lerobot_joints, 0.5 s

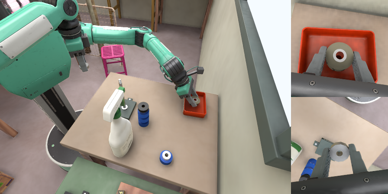R joints 116 8 -78 97 -63 101 -143, 421 81 250, 0 0 -100, -84 54 0, 34. L joints 81 45 -75 82 -128 74 55, 802 366 42, 59 19 -79, 30 -95 0, 47. Torso joints 592. Base. Camera 902 -155 614, -40 52 -76, 79 61 0
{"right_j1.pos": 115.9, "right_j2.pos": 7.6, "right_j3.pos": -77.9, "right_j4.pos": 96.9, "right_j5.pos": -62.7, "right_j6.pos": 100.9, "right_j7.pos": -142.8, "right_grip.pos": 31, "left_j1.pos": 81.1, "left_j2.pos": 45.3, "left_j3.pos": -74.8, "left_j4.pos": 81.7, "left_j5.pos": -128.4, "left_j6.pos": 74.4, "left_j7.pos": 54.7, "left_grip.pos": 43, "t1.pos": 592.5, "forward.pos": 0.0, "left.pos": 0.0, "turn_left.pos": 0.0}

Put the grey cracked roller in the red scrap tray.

{"right_j1.pos": 115.9, "right_j2.pos": 7.6, "right_j3.pos": -77.9, "right_j4.pos": 96.9, "right_j5.pos": -62.6, "right_j6.pos": 100.9, "right_j7.pos": -142.8, "right_grip.pos": 0, "left_j1.pos": 79.7, "left_j2.pos": 45.4, "left_j3.pos": -75.0, "left_j4.pos": 81.7, "left_j5.pos": -129.3, "left_j6.pos": 73.1, "left_j7.pos": 55.3, "left_grip.pos": 34, "t1.pos": 592.5, "forward.pos": 0.0, "left.pos": -0.1, "turn_left.pos": 0.0}
